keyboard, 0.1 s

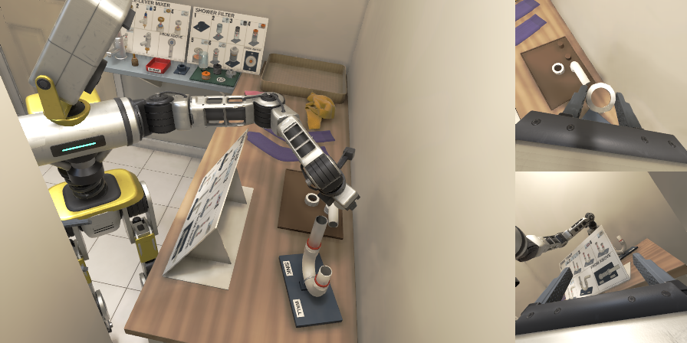R -372 787 550, 97 -26 3, 14 41 -90, 110. L 298 666 660, 50 77 39, 61 0 -79, 50. Base. Camera 923, 6 67 74, 100 -10 0

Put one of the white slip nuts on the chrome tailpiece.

L> a14 r9 s17 e1 x10
